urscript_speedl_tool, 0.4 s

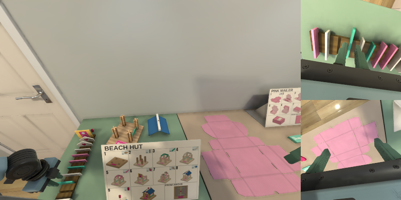R 489 330 124, 1 100 1, -100 1 10, 110. L -443 597 139, 1 100 0, -7 0 100, 20. Base. Head 5 38. Camera 662, 0 62 79, 100 0 0

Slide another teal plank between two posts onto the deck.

speedl(in_tool([0.000, 0.000, 0.000, 0.00, 0.00, 0.00]), a=5) # right
rq_move(0) # right
speedl(in_tool([0.001, 0.000, 0.010, 0.00, 0.00, 0.01]), a=5) # left
rq_move(209) # left
set_base([0.000, 0.000, 0.000])
set_head([0.00, 0.00])
